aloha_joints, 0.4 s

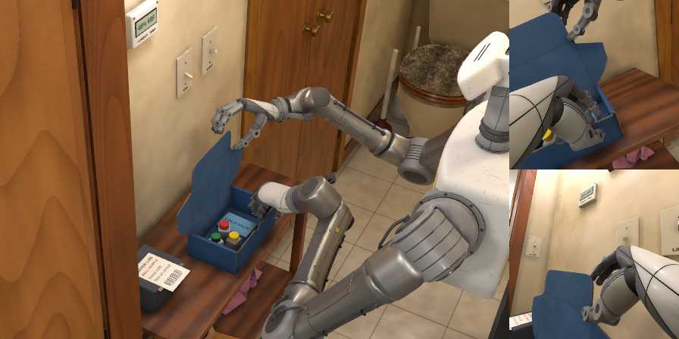R joints 23 27 -7 107 86 -43 -12, 676 -115 241, 22 84 -50, 65 26 71, 48, tips 13 19 134, 25 82 135, 7 83 135, -12 85 131. L joints 33 14 -68 109 -12 -83 86, 542 -95 74, 22 -26 -94, -98 0 -22, 18, tips 15 -32 134, 25 -67 135, 6 -65 135, -11 -63 132. Torso joints 785. Base. Camera -70 1306 1426, 33 -71 -62, -88 -46 5
[0.571, 0.245, -1.189, 1.906, -0.209, -1.443, 1.493, 0.17, 0.015, -0.032, 0.134, 0.025, -0.067, 0.135, 0.006, -0.065, 0.135, -0.011, -0.063, 0.132, 0.394, 0.467, -0.128, 1.862, 1.498, -0.743, -0.209, 0.46, 0.013, 0.019, 0.134, 0.025, 0.082, 0.135, 0.007, 0.083, 0.135, -0.012, 0.085, 0.131, 0.785, 0.000, 0.000, 0.000]

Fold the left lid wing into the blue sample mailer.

[0.565, 0.246, -1.192, 1.894, -0.216, -1.430, 1.497, 0.06, 0.017, -0.037, 0.134, 0.025, -0.061, 0.135, 0.006, -0.056, 0.135, -0.011, -0.056, 0.132, 0.392, 0.412, -0.072, 1.772, 1.713, -0.796, -0.568, 0.48, 0.013, 0.018, 0.134, 0.025, 0.084, 0.135, 0.007, 0.084, 0.135, -0.012, 0.085, 0.131, 0.785, 0.000, 0.000, 0.000]
